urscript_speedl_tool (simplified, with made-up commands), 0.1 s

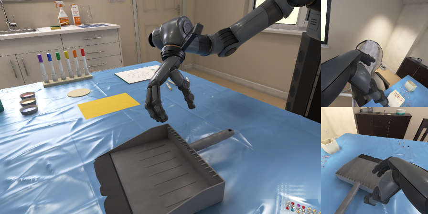R 29 238 473, 36 83 -43, -87 13 -48, 66, tips 17 5 124, 27 88 125, 6 88 125, -16 89 121. L 657 9 308, -82 49 -28, -23 18 96, 96, tips 17 13 122, 29 -106 124, 6 -107 125, -18 -107 121. Camera 352, -2 44 90, 100 4 0

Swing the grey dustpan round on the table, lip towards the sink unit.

right: speedl(in_tool([-0.009, 0.022, 0.086, 0.00, 0.00, 0.00]), a=5)
right: rq_move(97)
right: set_thumb([0.000, 0.000, 0.000])
right: set_index([0.000, 0.000, 0.000])
right: set_middle([0.000, 0.000, 0.000])
right: set_ring([0.000, 0.000, 0.000])
left: speedl(in_tool([0.000, 0.000, 0.000, 0.00, 0.00, 0.00]), a=5)
left: rq_move(0)
left: set_thumb([0.000, 0.000, 0.000])
left: set_index([0.000, 0.000, 0.000])
left: set_middle([0.000, 0.000, 0.000])
left: set_ring([0.000, 0.000, 0.000])
